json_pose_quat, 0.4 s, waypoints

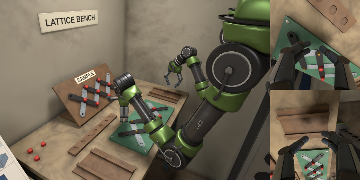R 374 -376 96, -1 0 -100, -100 -1 1, 35, tips 0 -26 145, 12 25 146, -12 26 147. L 489 58 51, -4 3 -100, 50 -86 -5, 23, tips 0 21 145, 12 -19 146, -12 -20 146. Base. Camera 119 702 613, 39 -79 -47, -88 -46 5
{"right": {"position": [0.374, -0.376, 0.096], "rotation": [0.002, 0.711, -0.703, -0.003], "gripper": 0.035, "thumb": [0.000, -0.026, 0.145], "index": [0.012, 0.025, 0.146], "middle": [-0.012, 0.026, 0.147]}, "left": {"position": [0.489, 0.058, 0.051], "rotation": [0.021, -0.965, -0.261, 0.015], "gripper": 0.023, "thumb": [0.000, 0.021, 0.145], "index": [0.012, -0.019, 0.146], "middle": [-0.012, -0.020, 0.146]}, "base": [0.000, 0.000, 0.000]}

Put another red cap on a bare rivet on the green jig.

{"right": {"position": [0.374, -0.376, 0.095], "index": [0.012, 0.024, 0.147], "middle": [-0.012, 0.025, 0.147]}, "left": {"position": [0.610, 0.199, 0.052], "rotation": [0.028, -0.935, -0.354, 0.020], "gripper": 0.024, "thumb": [0.000, 0.020, 0.145], "index": [0.012, -0.020, 0.146]}}
